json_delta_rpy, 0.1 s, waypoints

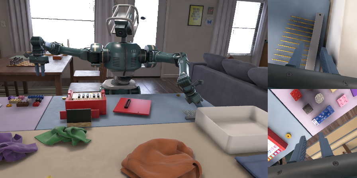R 217 -569 177, -1 0 -100, -43 -90 0, 28. L 609 378 63, -3 60 -80, 100 1 -4, 38. Base. Camera 1605 -228 507, -93 19 -30, 19 98 4

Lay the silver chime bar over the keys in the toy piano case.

{"right": {"position": {"x": 0.1, "y": -0.9, "z": -0.9}, "rotation": {"roll": 0.0, "pitch": -0.6, "yaw": 0.6}}, "left": {"position": {"x": 4.4, "y": -57.6, "z": -11.8}, "rotation": {"roll": 2.6, "pitch": 3.1, "yaw": -1.2}}, "base": {"forward": -0.1, "left": -0.1, "turn_left": 0.0}}
